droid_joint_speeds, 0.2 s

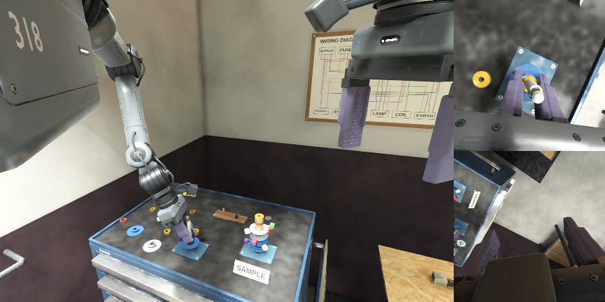R joints 147 6 -138 122 -30 31 -162, 387 -64 455, 0 0 -100, 0 -100 0, 94. L joints 37 78 -121 108 18 -17 -118, 215 382 53, 39 -21 -90, -47 -88 0, 20. Torso joints 769. Base. Camera 149 -244 542, 28 90 -33, 95 -31 -3

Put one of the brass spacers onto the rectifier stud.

[0.00, 0.00, 0.00, 0.00, 0.00, 0.00, 0.00, 0.00, 0.00, 0.00, 0.00, 0.00, 0.00, 0.00, 0.00, 0.62, 0.000, 0.000, 0.000, 0.00]
